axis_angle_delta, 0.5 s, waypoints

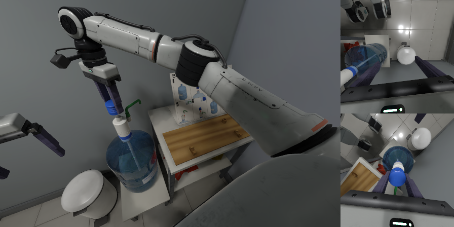R 558 -27 230, -1 -1 -100, 89 46 -1, 52. L 504 249 155, 0 0 -100, 0 100 0, 128. Base. Head -30 41. Camera 143 -41 508, 65 -37 -66, -50 -87 0

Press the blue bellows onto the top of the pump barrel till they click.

right position: 0.3 0.2 -2.4; rotation: 0.43 -0.90 -0.02 0.6; gripper: 4.2
left position: 0.0 -0.1 0.0
base: 0.0 0.0 0.0
head: 0.1 0.0
